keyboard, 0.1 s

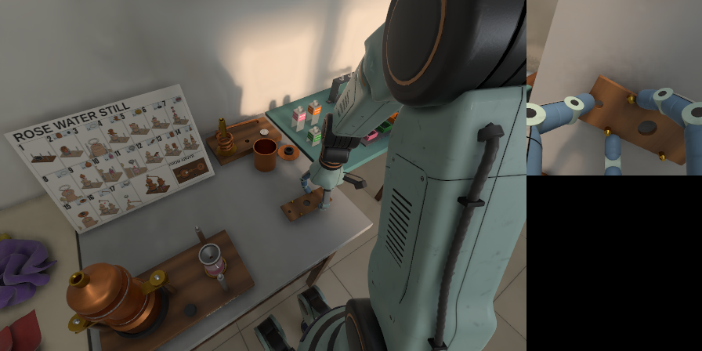R 169 586 395, 0 100 1, -87 0 -49, 51, tips 0 -31 145, 31 16 146, -31 16 146. Base. Camera 627, 0 78 63, 100 0 0

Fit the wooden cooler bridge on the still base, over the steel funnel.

> a7 r16 s6 e3 x15
